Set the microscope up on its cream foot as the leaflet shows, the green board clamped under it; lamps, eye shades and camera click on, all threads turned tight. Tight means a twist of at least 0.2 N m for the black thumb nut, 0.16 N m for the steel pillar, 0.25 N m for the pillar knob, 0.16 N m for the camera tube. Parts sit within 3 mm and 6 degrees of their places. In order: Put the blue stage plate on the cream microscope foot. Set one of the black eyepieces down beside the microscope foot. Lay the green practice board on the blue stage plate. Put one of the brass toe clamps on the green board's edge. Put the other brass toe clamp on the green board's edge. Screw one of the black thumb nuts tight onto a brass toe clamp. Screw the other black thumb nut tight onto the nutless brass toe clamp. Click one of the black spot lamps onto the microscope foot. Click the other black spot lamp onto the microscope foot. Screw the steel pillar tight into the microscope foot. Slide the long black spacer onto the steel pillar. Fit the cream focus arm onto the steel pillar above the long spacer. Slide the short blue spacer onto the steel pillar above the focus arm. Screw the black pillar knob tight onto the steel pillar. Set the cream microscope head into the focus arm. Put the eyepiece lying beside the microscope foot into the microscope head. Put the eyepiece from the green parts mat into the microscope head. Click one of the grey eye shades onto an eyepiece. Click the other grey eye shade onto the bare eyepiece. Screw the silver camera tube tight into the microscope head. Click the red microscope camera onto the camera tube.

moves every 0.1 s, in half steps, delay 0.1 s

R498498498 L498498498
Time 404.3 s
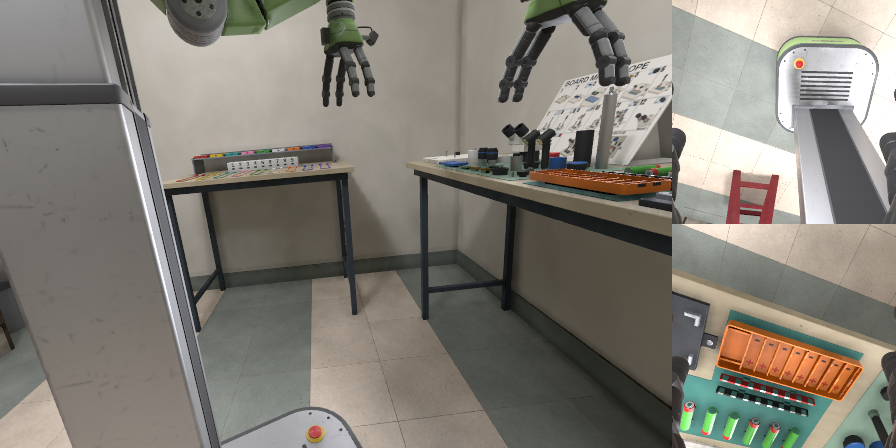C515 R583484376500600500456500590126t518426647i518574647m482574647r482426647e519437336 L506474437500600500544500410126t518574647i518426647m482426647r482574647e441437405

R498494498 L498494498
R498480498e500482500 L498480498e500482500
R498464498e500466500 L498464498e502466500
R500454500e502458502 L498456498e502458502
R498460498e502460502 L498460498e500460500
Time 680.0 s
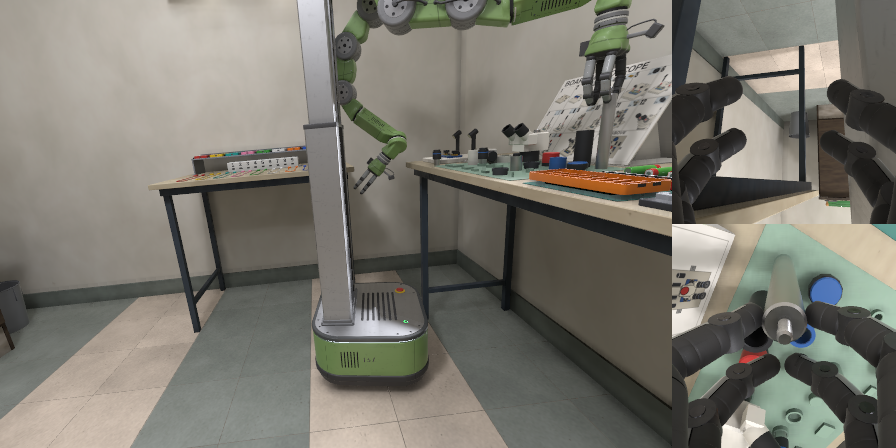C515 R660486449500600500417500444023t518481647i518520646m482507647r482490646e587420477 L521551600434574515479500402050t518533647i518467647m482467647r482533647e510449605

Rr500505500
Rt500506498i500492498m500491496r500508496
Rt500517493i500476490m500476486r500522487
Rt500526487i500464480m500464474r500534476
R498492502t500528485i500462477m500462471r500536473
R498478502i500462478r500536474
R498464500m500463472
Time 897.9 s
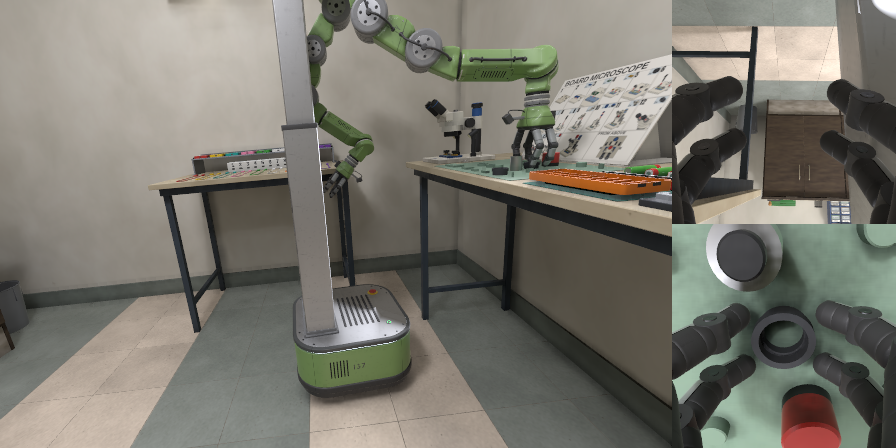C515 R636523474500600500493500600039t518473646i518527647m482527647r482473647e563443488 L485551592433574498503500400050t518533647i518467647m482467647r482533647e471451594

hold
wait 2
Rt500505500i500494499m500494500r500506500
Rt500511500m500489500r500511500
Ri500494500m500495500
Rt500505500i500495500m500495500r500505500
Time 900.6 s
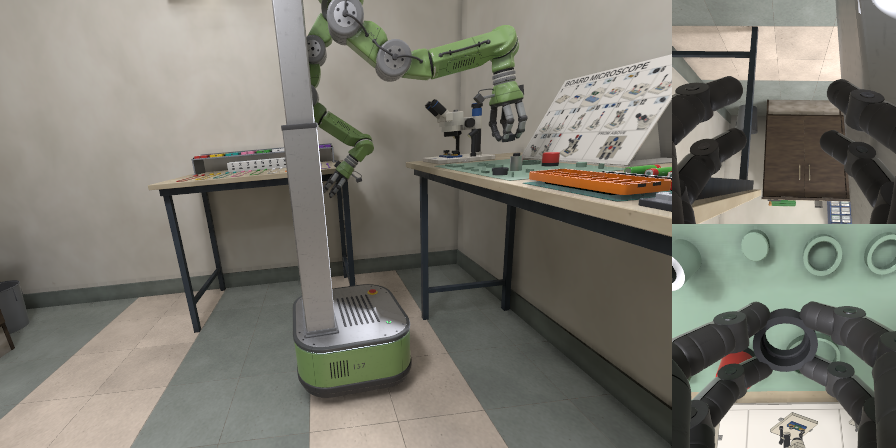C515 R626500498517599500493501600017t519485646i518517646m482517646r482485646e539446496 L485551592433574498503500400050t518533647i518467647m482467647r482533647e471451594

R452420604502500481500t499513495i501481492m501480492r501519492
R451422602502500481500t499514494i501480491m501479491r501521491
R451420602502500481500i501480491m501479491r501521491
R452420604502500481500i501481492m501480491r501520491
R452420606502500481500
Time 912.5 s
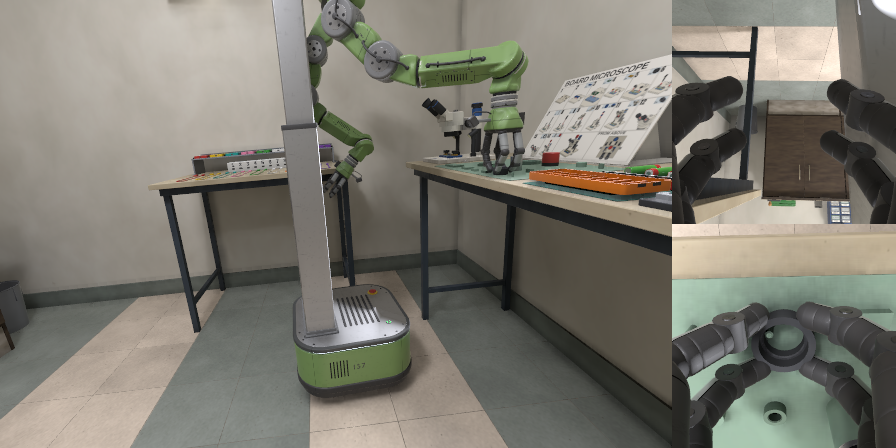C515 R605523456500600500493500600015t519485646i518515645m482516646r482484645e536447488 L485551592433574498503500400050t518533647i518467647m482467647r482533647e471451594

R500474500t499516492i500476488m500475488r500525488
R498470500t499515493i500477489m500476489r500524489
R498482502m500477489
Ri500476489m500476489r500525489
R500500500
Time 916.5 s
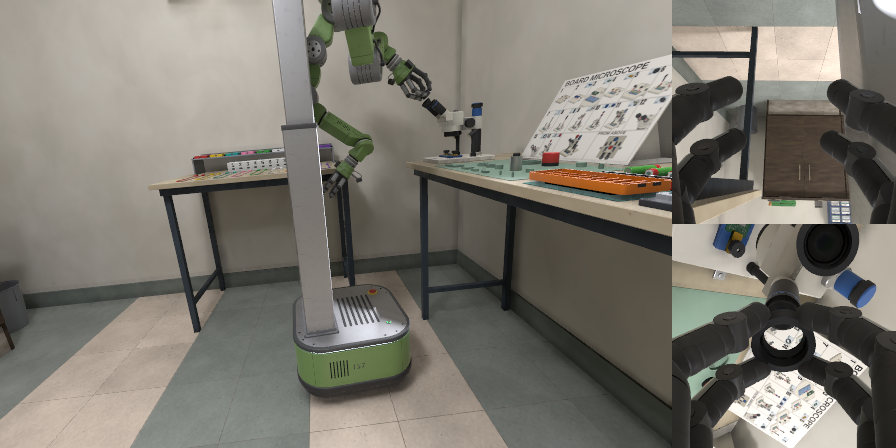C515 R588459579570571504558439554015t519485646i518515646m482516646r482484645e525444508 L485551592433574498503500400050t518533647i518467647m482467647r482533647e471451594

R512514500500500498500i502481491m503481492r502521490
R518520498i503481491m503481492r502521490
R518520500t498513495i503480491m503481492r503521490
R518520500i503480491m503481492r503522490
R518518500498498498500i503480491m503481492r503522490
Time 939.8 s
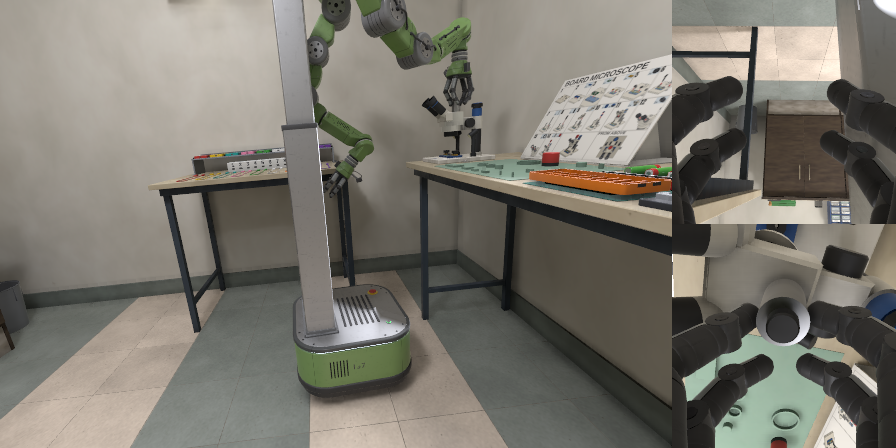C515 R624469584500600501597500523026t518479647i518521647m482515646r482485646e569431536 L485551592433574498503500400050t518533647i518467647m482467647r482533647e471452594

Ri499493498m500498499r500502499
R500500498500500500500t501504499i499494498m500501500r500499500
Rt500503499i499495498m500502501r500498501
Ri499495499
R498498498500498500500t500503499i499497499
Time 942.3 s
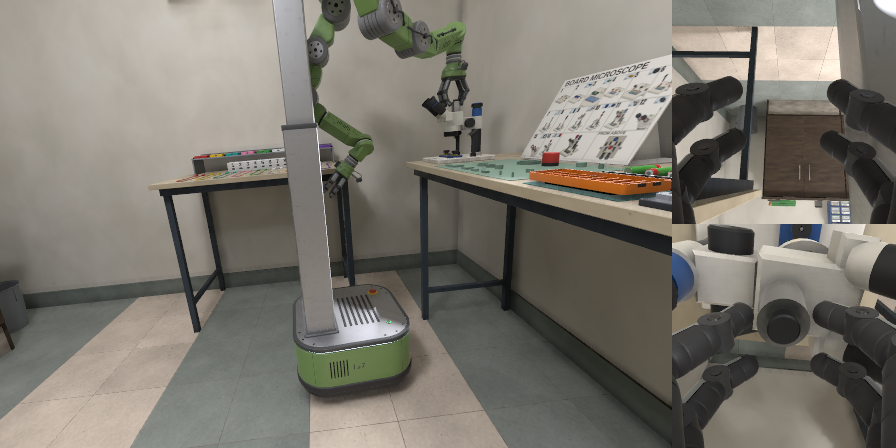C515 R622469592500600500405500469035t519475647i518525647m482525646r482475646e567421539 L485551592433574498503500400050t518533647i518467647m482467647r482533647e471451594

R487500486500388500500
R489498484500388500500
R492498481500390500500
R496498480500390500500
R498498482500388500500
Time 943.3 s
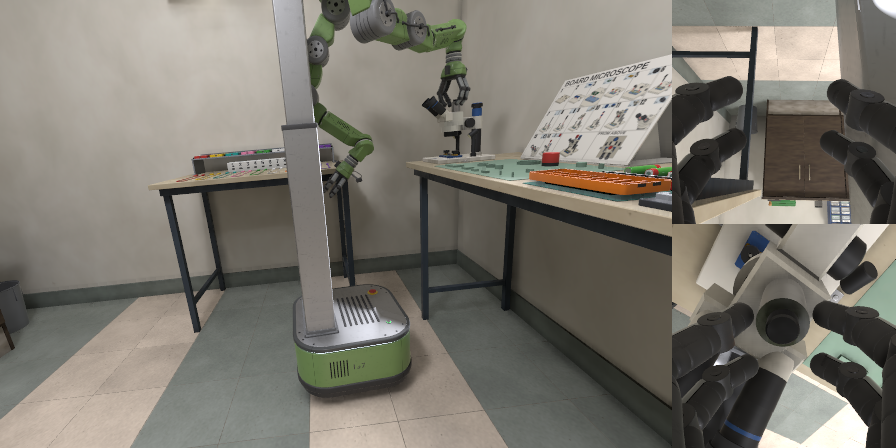C515 R620470585500600500571500429035t519475647i518525647m482525646r482475646e563416533 L485551592433574498503500400050t518533647i518467647m482467647r482533647e471451594

hold
hold
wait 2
R495498497
hold
hold
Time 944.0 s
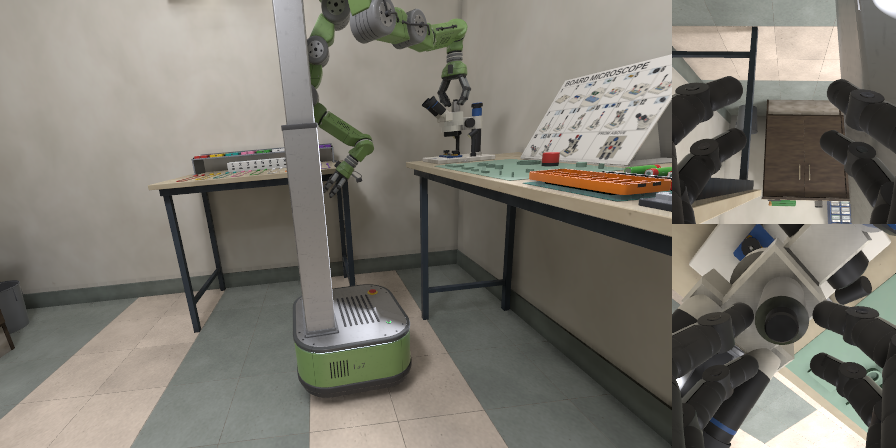C515 R620469584500600500577500437035t519475647i518525647m482525646r482475646e563415533 L485551592433574498503500400050t518533647i518467647m482467647r482533647e471451594

hold
Rt500506499i500495499m500496500r500504500
Ri500495499
Rt500506500i500495500m500495500r500504500
Rt500499500i500496500m500496500r500504500
Rt500503499i500496499m500497499r500503499
Rt500507497i500491497m500492497r500508497
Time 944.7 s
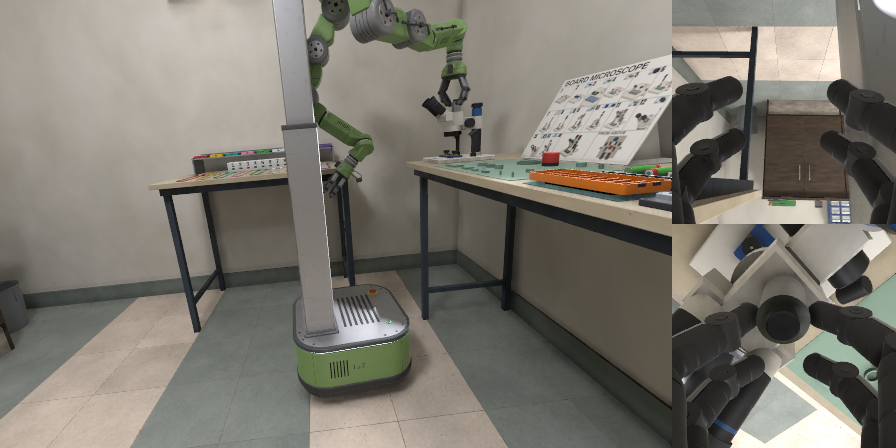C515 R620469584500600500577500437027t519478647i518522647m482520646r482479646e563415533 L485551592433574498503500400050t518533647i518467647m482467647r482533647e471451594

Rt500512496i500486495m500488495r500512495
Rr500511496
R494498501500524500500t500511497i500485495m500492498r500508498
R491498506500570500500m500497499
R490498510500602500500r500501500
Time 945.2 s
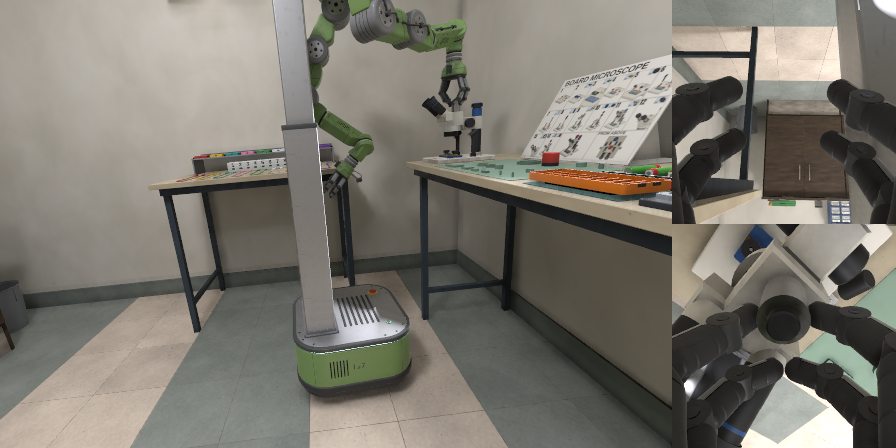C515 R619470585500600500568500427024t519480646i518521646m482507642r482492642e563415533 L485551592433574498503500400050t518533647i518467647m482467647r482533647e471451594

R493498514500612500500
R497498515500614500500t500510497i500487496m500501501r500499501
R499498515500614500500t500509497i500488496m500502501r500498501
R503498514500614498500i500489496
R507498513500614498500t500508497i500489497m500502501r500498501
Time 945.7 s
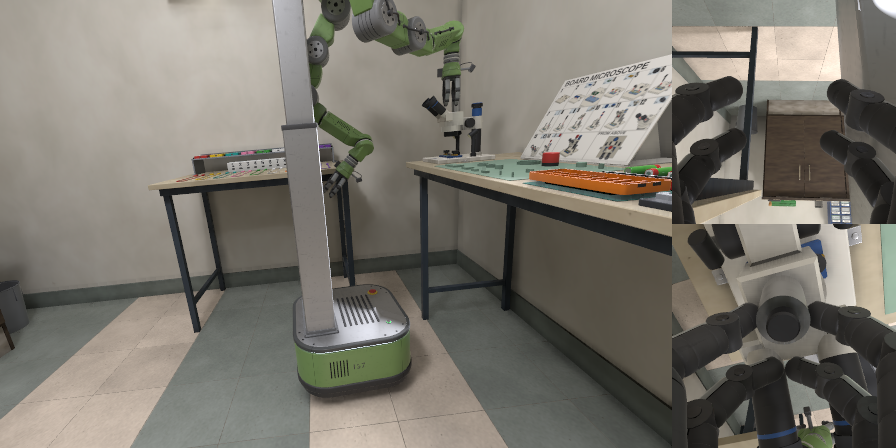C515 R618469589499600500471500404025t518480647i518520646m482508642r482491643e564419536 L485551592433574498503500400050t518533647i518467647m482467647r482533647e471451594

R510498510500612500500i500490497m500502501r500498501
R511498506500614500500
R515498503500614500500i500489496
R516498501500614500500i500488496m500499500
R516498497500614500500t500509497i500487495m500498499r500501499
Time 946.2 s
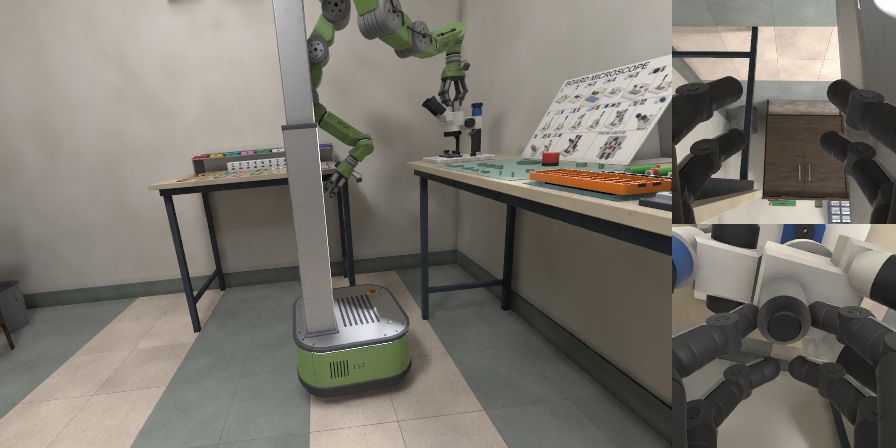C515 R622470593499600500403499477025t518480646i518521647m482510643r482489644e567421539 L485551592433574498503500400050t518533647i518467647m482467647r482533647e471451594

R515498493500614500500i500486495r500502499
R512498489500614500500
R512498487500614500500
R509498484500612500500t501510497m500499500
R507498482500614500500
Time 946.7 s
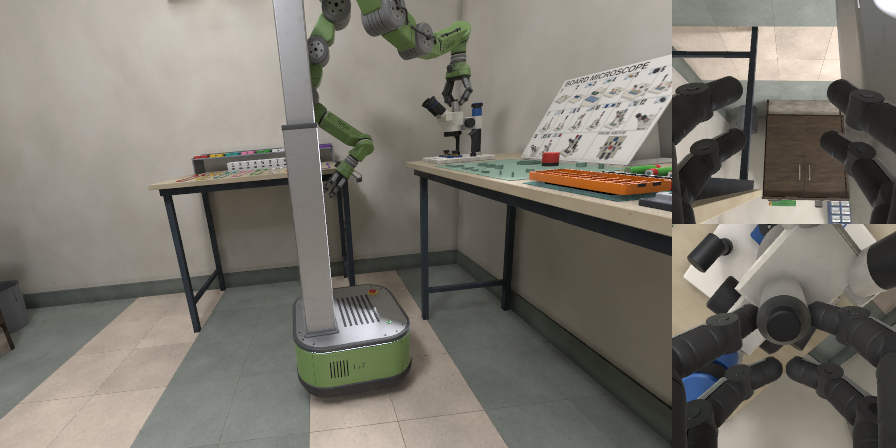C515 R626470591499600500432499574025t518480646i518521646m482508642r482491643e570422540 L485551592433574498503500400050t518533647i518467647m482467647r482533647e471451594

R502498481500614500500
R500498480500614500500
R496500480500614500500t500508497i499488496m500502500r500499500
R492500481500612500500t500507498i499489497m500503501r500498501
R488498482500612500500i499490497r500497501
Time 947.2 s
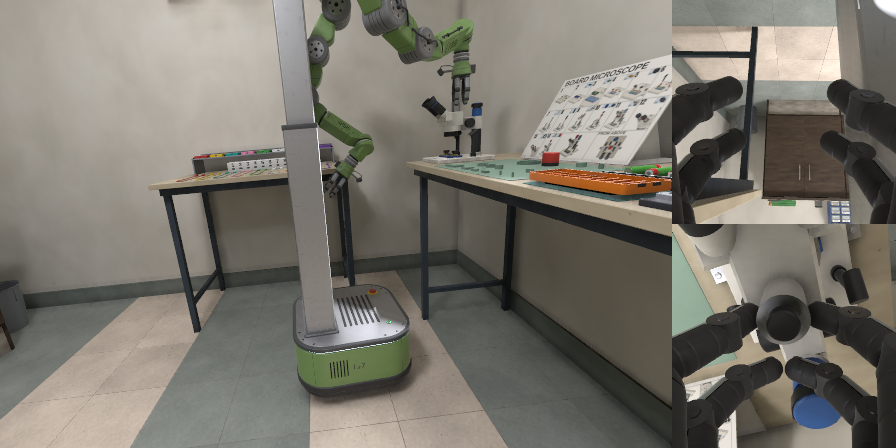C515 R627470586500600501531499595025t518480646i518521646m482508642r482491643e571426537 L485551592433574498503500400050t518533647i518467647m482467647r482533647e471451594

R485498485498614500500i499489497r500499501
R484500489498614502500t500508497i499488496m500499500
R482500491500614500500i499488496m500499500
R484498493500588500500i499489496m500501500
R491498496500542500500
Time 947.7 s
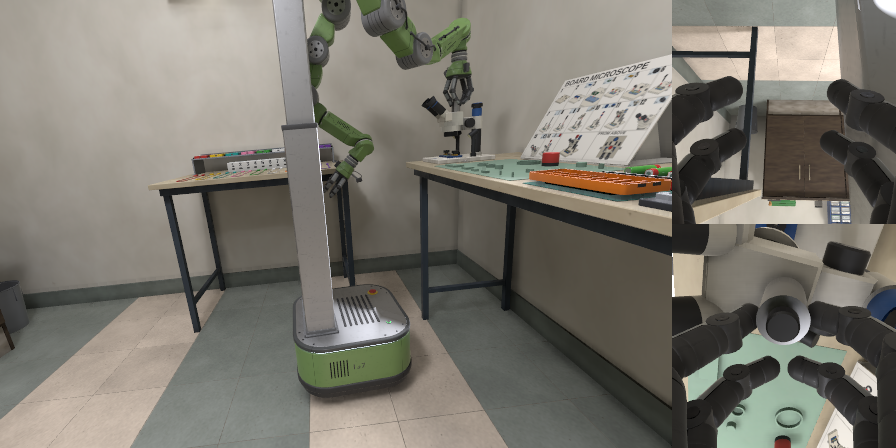C515 R624470583500600500599500516025t518480646i518521646m482510643r482489644e568432535 L485551592433574498503500400050t518533647i518467647m482467647r482533647e471451594

Rt500507498i499489497r500499500
Ri499488496m500499500r500500499
Rt501509497i499486495m500497499r500502498
R500498498500494500500t500505499i499493498m500499500r500501500
R500498500500484500500t500501500i500500501m500501500r500500501
R504498501500456500500t500499500i500501500m500503500r500498501
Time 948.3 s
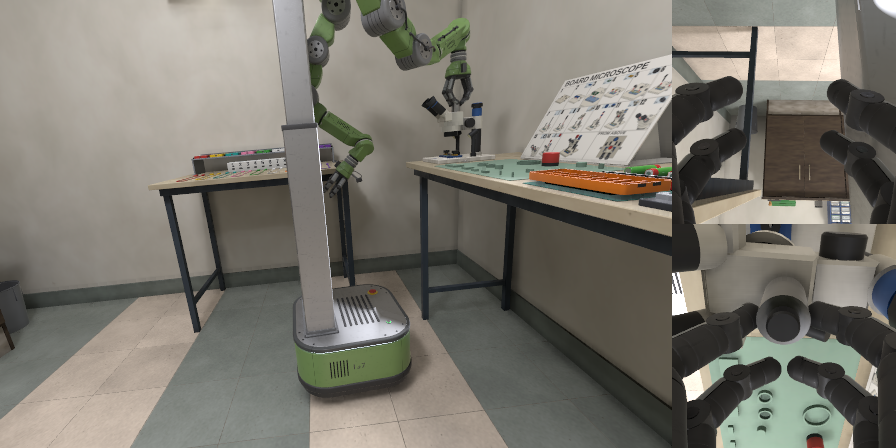C515 R624470583500600500599500515025t518480647i518521646m482509643r482490643e568431535 L485551592433574498503500400050t518533647i518467647m482467647r482533647e471451594

R509498502500418500500t500499500i500502500m500504501r500497501
R513500505500394500500t500498499i500502499m500504500r500496500
R512500510502388500500t500497499i500502499m500504500r500496500
R509498513502386500500t500496500i500504500m500504500r500496500
R505496513500386500500i500502500m500506501r500494501
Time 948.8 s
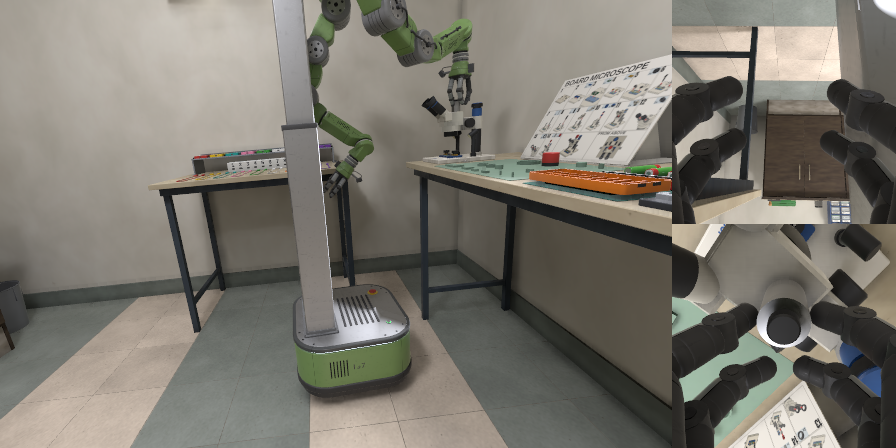C515 R627470585500600500556500583032t518477646i518524646m482514643r482486644e570427537 L485551592433574498503500400050t518533647i518467647m482467647r482533647e471451594

R501498514500386500500t500499500m500507502r500492502
R499498515502386500500i500499500m500507502r500492502
R495498513502386500500m500506502r500494502
R491498514500386500500r500496501
R488500513500386500500m500503501
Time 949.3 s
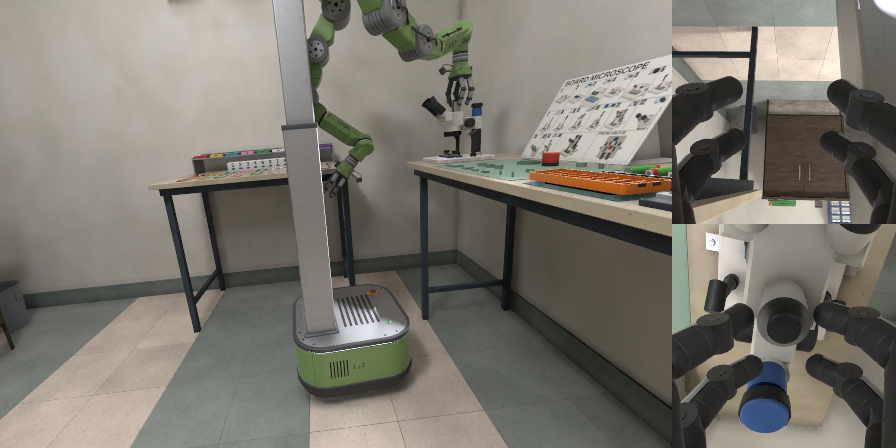C515 R627470590500600500454499589034t518475646i518525646m482523646r482476646e571423540 L485551592433574498503500400050t518533647i518467647m482467647r482533647e471451594

R486498509502386500500
R483498506502386500500
R482498502500386498500
R481498498500386498500
R481498496500386500500e486490493
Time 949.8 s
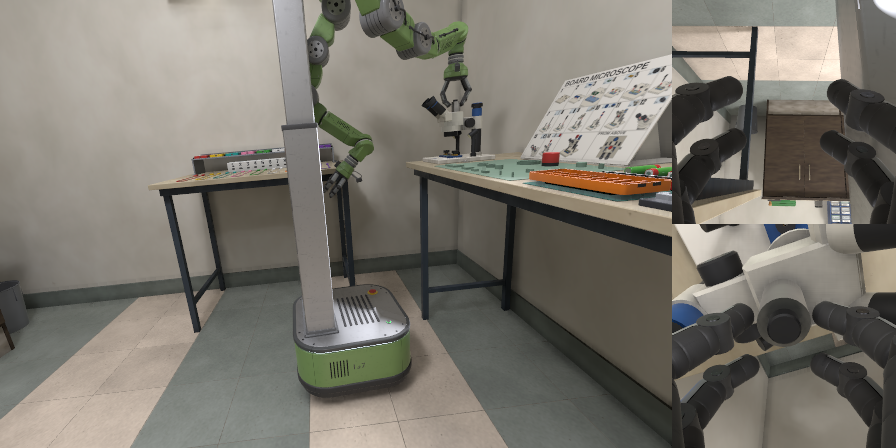C515 R623470592500600500400500503034t518475646i518525646m482525646r482475646e568422540 L485551592433574498503500400050t518533647i518467647m482467647r482533647e471451594

R485498495500412500500
R491498496500456500500
hold
hold
hold
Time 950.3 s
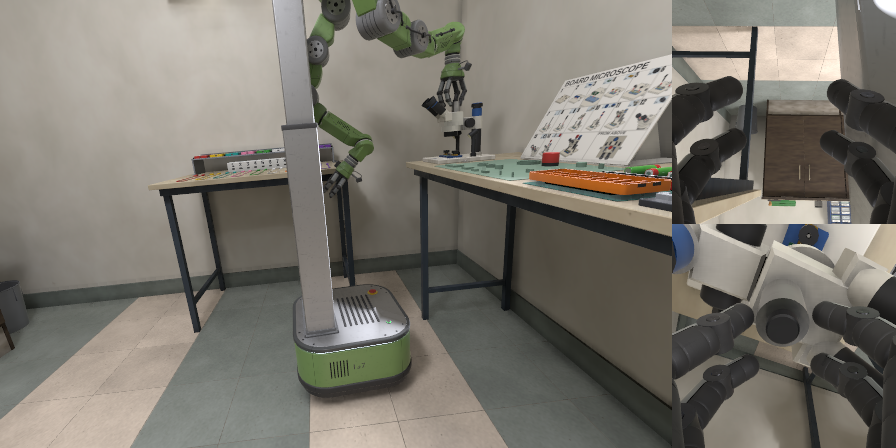C515 R621470592500600500411500454034t518475646i518525646m482525646r482475646e566421539 L485551592433574498503500400050t518533647i518467647m482467647r482533647e471451594

Rt500504500i500496500m500496500r500504500
hold
Ri500496500m500496500r500504500
Rt500499500i500496500m500496500r500504500
Ri500496500m500496500r500504500
Ri500501500m500496500r500504500
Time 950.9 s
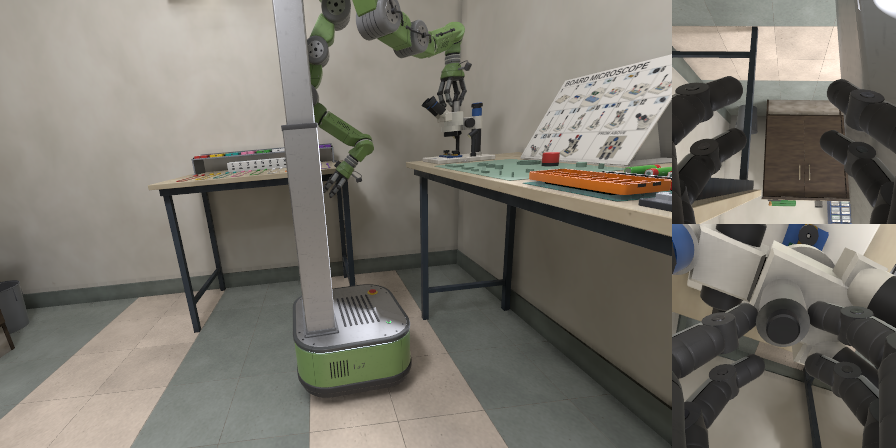C515 R621470592500600500411500454028t518478646i518522646m482521646r482479646e566421539 L485551592433574498503500400050t518533647i518467647m482467647r482533647e471451594

Rm500496500r500504500
Rm500496500r500504500
Rm500496500r500504500
Rm500496500r500505500
R498498498m500496500r500505500
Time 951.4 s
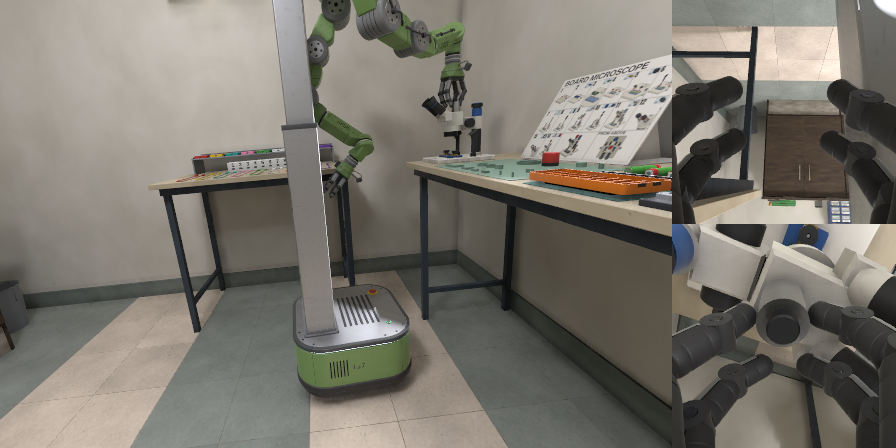C515 R621470592500600500411500454030t518477646i518522646m482515646r482486646e566421539 L485551592433574498503500400050t518533647i518467647m482467647r482533647e471451594

Rm500496500r500505500
Rm500496500r500505500
Rm500496500r500505500
Rm500496500r500505500
Rm500496500r500504500
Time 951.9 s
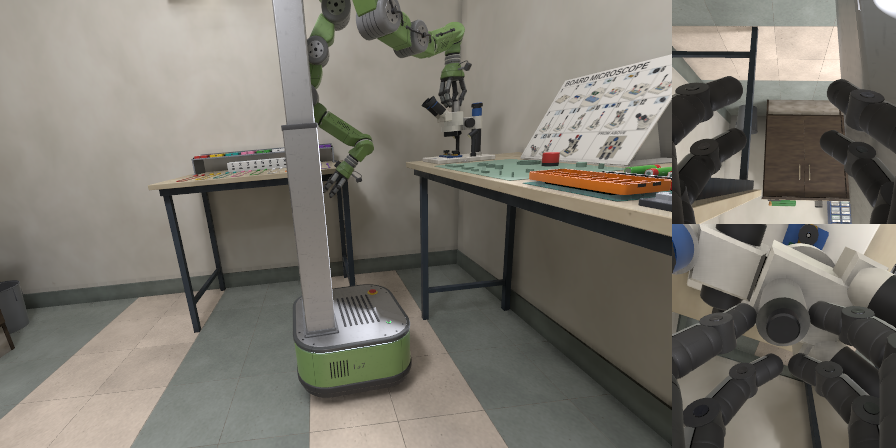C515 R621470592500600500411500454030t518477646i518523646m482509646r482493647e566421539 L485551592433574498503500400050t518533647i518467647m482467647r482533647e471451594

Rm500498500r500501500
Rt500511496i500483494m500484492r500516491
Rt500501500i500498500m500497499r500502499
Ri500498500m500497499r500504499
Rt500512496i500481493m500481490r500520490
Rt500524489i500465482m500466477r500534476
Rt500530485i500459475m500460469r500540468
Rt500528486i500460476r500539469
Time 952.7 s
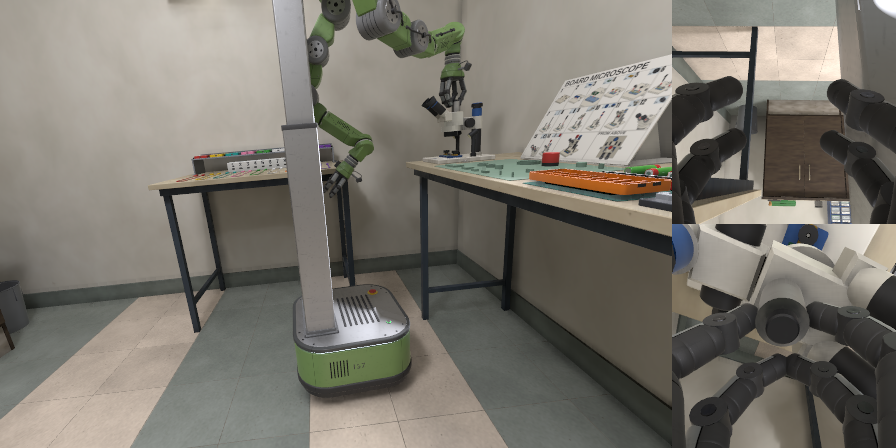C515 R621470592500600500411500454024t518479645i518519646m482506646r482496646e566421539 L485551592433574498503500400050t518533647i518467647m482467647r482533647e471451594

R502498500500524500500t500528486m500460470
R508498500500566500500
R513498502500594500500
R514498499500604500500
R514498497500606500500
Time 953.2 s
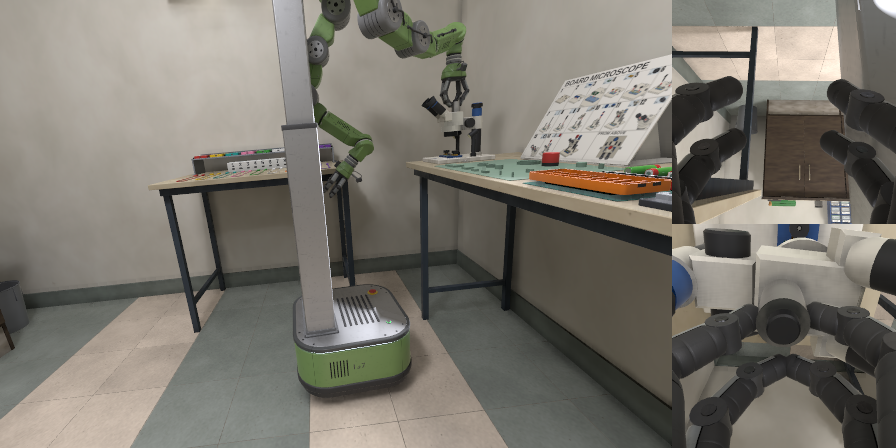C515 R623470592499600500400499503023t518480645i518519646m482506646r482496646e569421540 L485551592433574498503500400050t518533647i518467647m482467647r482533647e471451594

R513498495500608498500
R511498492500606498500
R510498490500606500500
R509498486500606500500
R505498485500606500500
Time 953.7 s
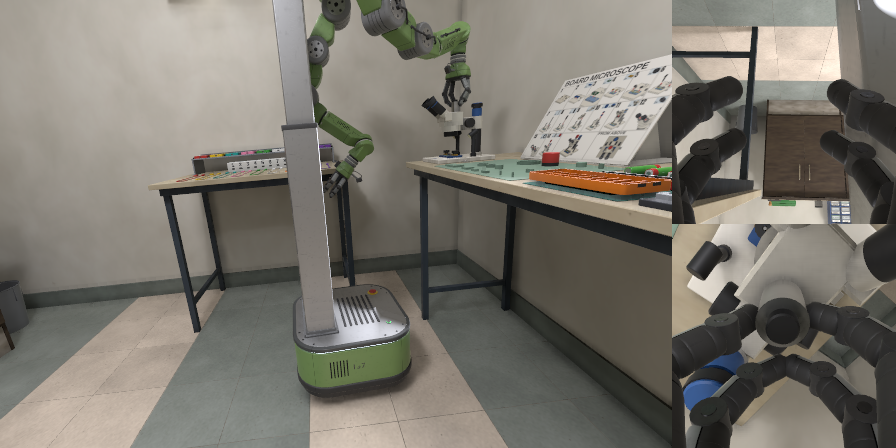C515 R626470591499600500440500580023t518480645i518519645m482506646r482496646e571422540 L485551592433574498503500400050t518533647i518467647m482467647r482533647e471451594

R503498483500606498500
R501498484500606500500
R499498486500582500500
R500498492500540500500
hold
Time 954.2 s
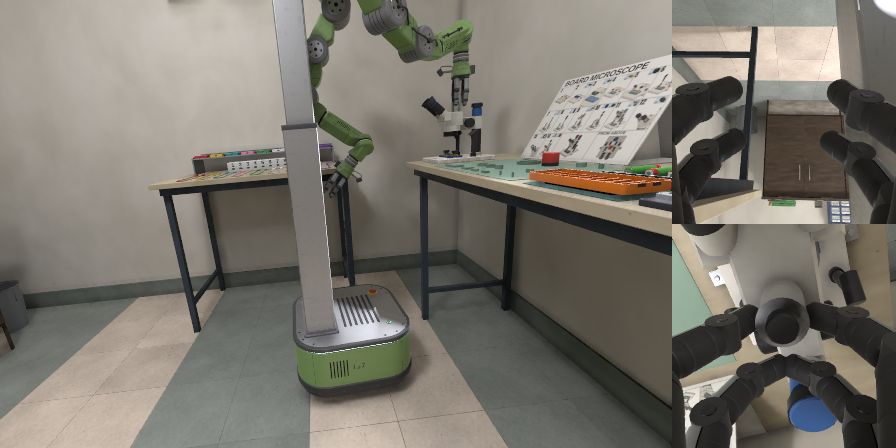C515 R627470588500600500527500596023t518480645i518519645m482506646r482496646e571426538 L485551592433574498503500400050t518533647i518467647m482467647r482533647e471451594

hold
hold
R501498496500514500500
R501498494500526500500
R501498494500520498500
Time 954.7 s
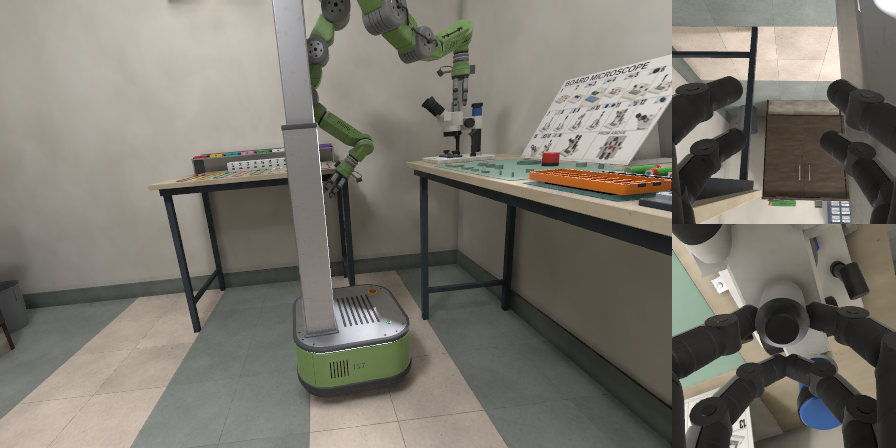C515 R627470587499600501537500593023t518480645i518519645m482506646r482496646e571426538 L485551592433574498503500400050t518533647i518467647m482467647r482533647e471451594

hold
hold
R501498494500516500500
R500498492500526500500
R500498492500520500500
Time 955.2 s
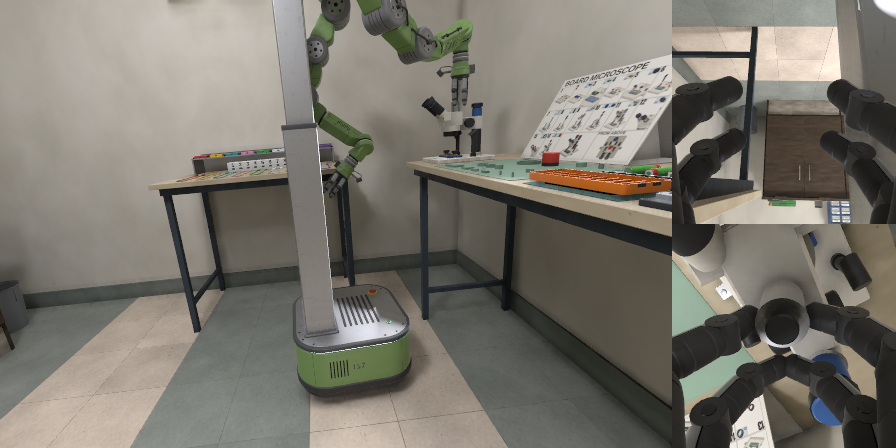C515 R627470587500600500546500589023t517480645i518519645m482506645r482496646e571427538 L485551592433574498503500400050t518533647i518467647m482467647r482533647e471451594

hold
R503498495
hold
R503498495500504500500
R503498493500516500500i499460476
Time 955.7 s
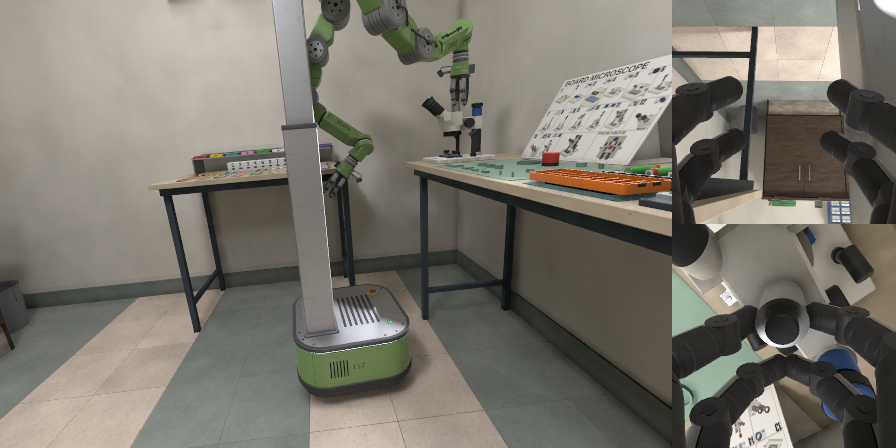C515 R627470587500600501553500585023t517480645i518519645m482506646r482496646e571427537 L485551592433574498503500400050t518533647i518467647m482467647r482533647e471451594

R500498492500524500500i499460476
R502498491500520500500i499460477
Ri498460476
R501498496i498460476
Ri498460476
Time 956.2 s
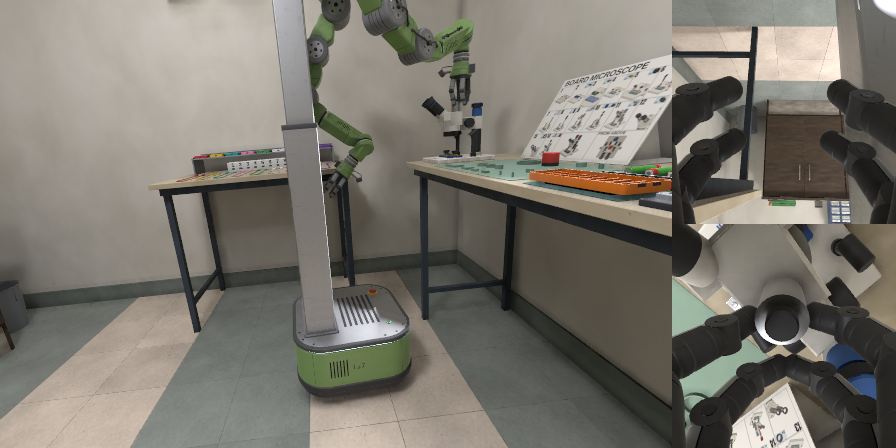C515 R627470586500600501563500577023t517480645i518519645m482506646r482496646e571427537 L485551592433574498503500400050t518533647i518467647m482467647r482533647e471451594

R501498496498502498500i498460476
R499498494498514500500i498460476
R499498494500524500500i498460477
R499498494500520500500i498460477
Ri498461477
Rt502528486i498460477
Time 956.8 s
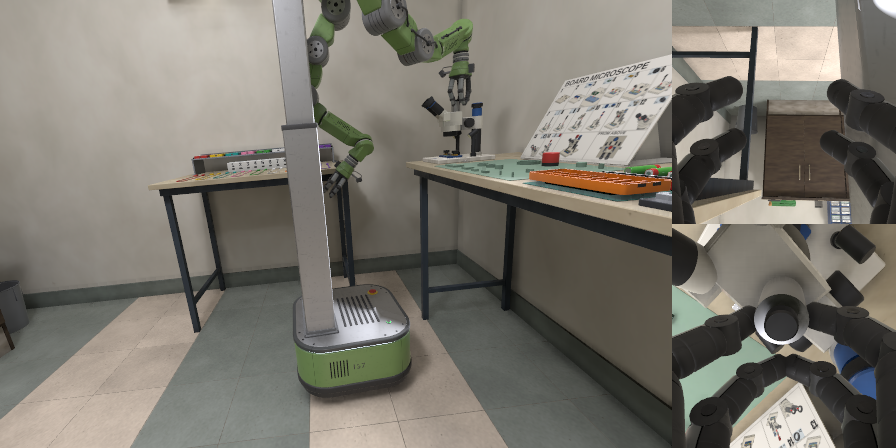C515 R627470586500600500572500570023t517480645i518519645m482506646r482496646e570428537 L485551592433574498503500400050t518533647i518467647m482467647r482533647e471451594

Ri498460477
Rt501522491i498469485m500468480r500531479
Rt500508498i499488497m500488495r500512495
Rt499500500i500500501m500501500r500499500
Rt500499500i500501500
Rt500499499i500502499m500501499r500499499
Rt500498499i500502499m500501499r500499499
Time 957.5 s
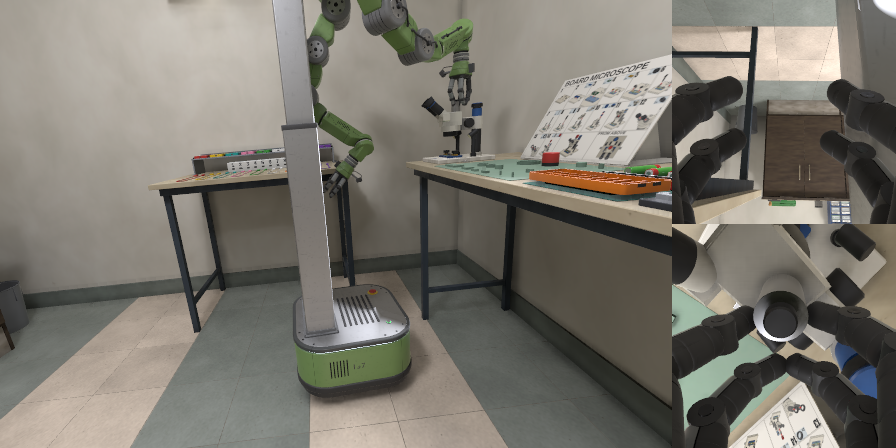C515 R627470585500600500572500569028t517477646i518521646m482508646r482494646e570428537 L485551592433574498503500400050t518533647i518467647m482467647r482533647e471451594

Rt500495500i500505500m500506500r500494500
Rt501489501i500509501m500516501r500484501
Rt501491501i500507501m500518501r500480501
Rt501496500i500504500m500514500r500483500
Rt501501500i500500501m500508500
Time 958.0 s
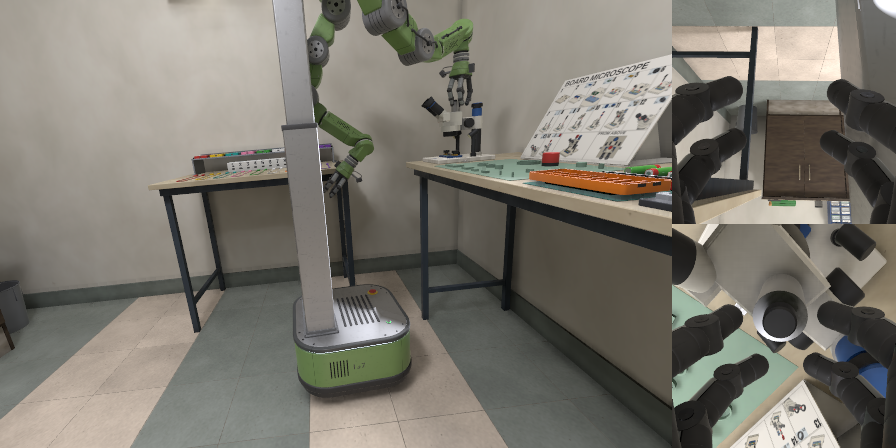C515 R627470585500600500572500569046t518467646i518529646m482525647r482476647e570428537 L485551592433574498503500400050t518533647i518467647m482467647r482533647e471451594

Rt500503500i500499500
Rt500504500
hold
R499494496
R499468496
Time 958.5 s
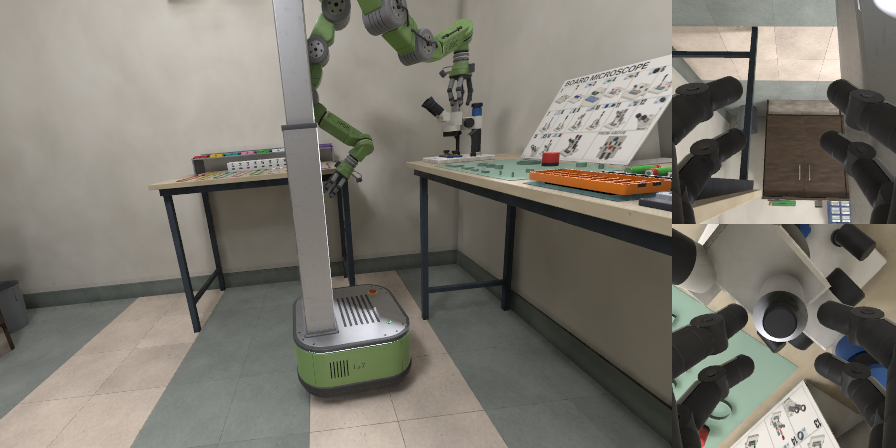C515 R627470585499600500572500569040t518472646i518528646m482528647r482472646e571428537 L485551592433574498503500400050t518533647i518467647m482467647r482533647e471451594

R500448490500498500500
R509470453500490500500
R519510412500480500500e494510448
R524538389500474500500e489520435
R527550382500472500500
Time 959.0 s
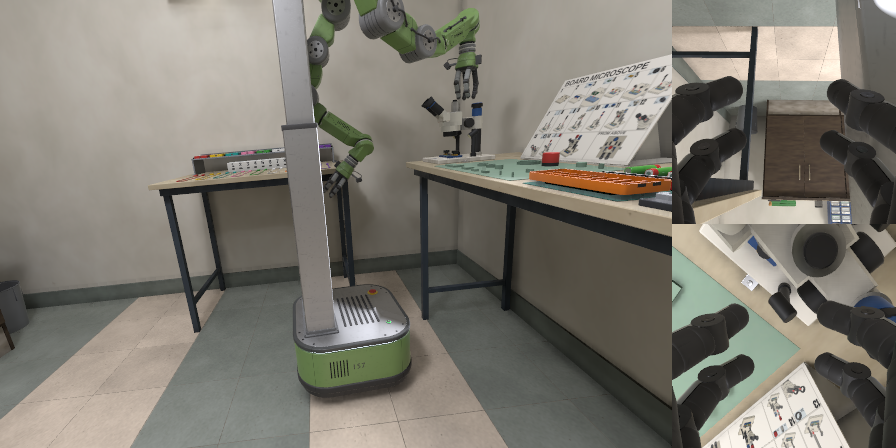C515 R630466573500600500565500576040t518472646i518528646m482528647r482472646e571427532 L485551592433574498503500400050t518533647i518467647m482467647r482533647e471451594

R527556380500472500500
R528554384500474500500
R528554384498474500500
R528554384498472500500
R526554385500472500500
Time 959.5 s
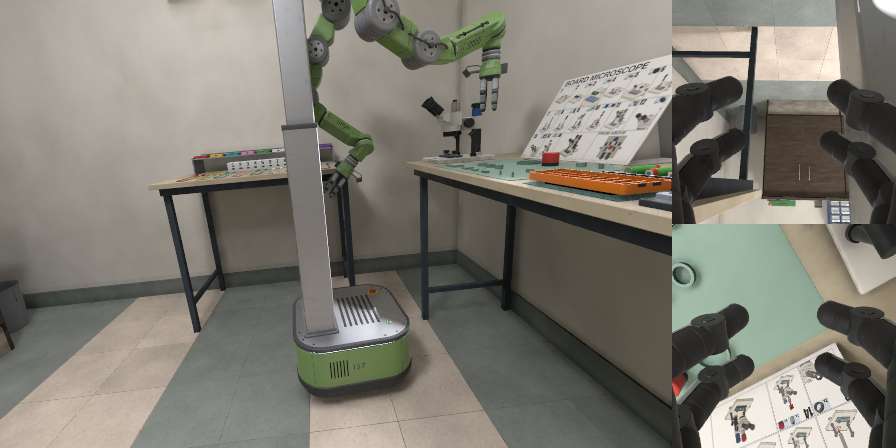C515 R638481542499600501543500590040t518472646i518528646m482528647r482472646e568435515 L485551592433574498503500400050t518533647i518467647m482467647r482533647e471451594

R525554383500472498500
R525554383498474498500
R526554385498474498500
R528552384500472498500
R528552384500472498500
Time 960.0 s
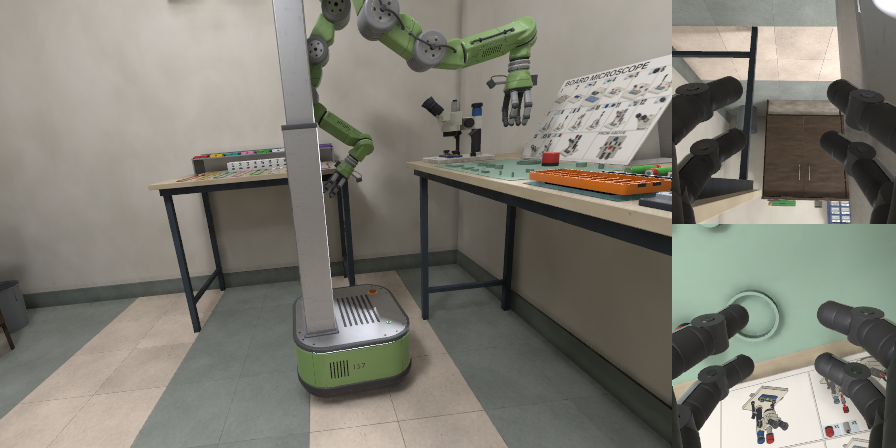C515 R645496511499600501519500598040t518472646i518528646m482528647r482472646e569440502 L485551592433574498503500400050t518533647i518467647m482467647r482533647e471451594

R528552386500474498500
R527550391500474498500
R522542406498478498500
R516530429498484498500
R509514462
